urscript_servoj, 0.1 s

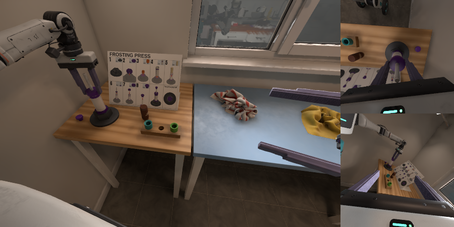R joints 21 39 4 120 -69 74 -64, 417 -119 293, 20 97 -15, 90 -12 43, 128. L joints 102 63 -93 62 -89 100 -157, 499 536 170, 0 1 -100, -40 92 1, 54. Torso joints 383. Base. Camera 148 28 497, 69 25 -68, 34 -94 0
servoj([0.3656, 0.6766, 0.0684, 2.0877, -1.1965, 1.2873, -1.1159]) # right
rq_move(0) # right
servoj([1.7783, 1.1047, -1.6169, 1.0859, -1.5589, 1.7397, -2.7478]) # left
rq_move(148) # left
set_torso([0.383])
set_base([0.000, 0.000, 0.0000])

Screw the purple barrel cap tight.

servoj([1.7784, 1.1040, -1.6173, 1.0868, -1.5603, 1.7402, -2.7613]) # left
rq_move(113) # left
set_base([0.000, 0.000, -0.0003])
